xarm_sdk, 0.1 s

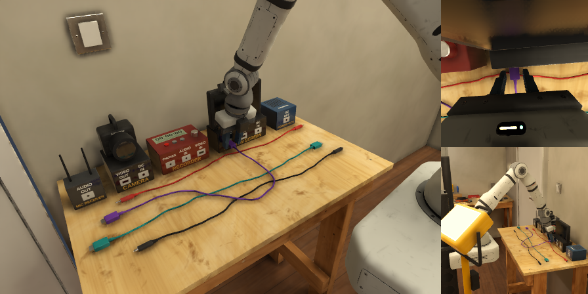R 619 55 42, 26 -3 -96, -10 -99 1, 35. Base. Camera 36 528 500, 68 -50 -53, -62 -78 -6
arm.set_servo_cartesian([619.2, 54.6, 41.6, 179.6, -15.3, -5.8])
arm.set_gripper_position(268)
base.move(0.0, 0.0, 0.0)

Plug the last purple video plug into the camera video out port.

arm.set_servo_cartesian([606.0, 68.8, 62.6, 179.6, -15.3, -1.6])
base.move(0.2, 0.0, 0.0)
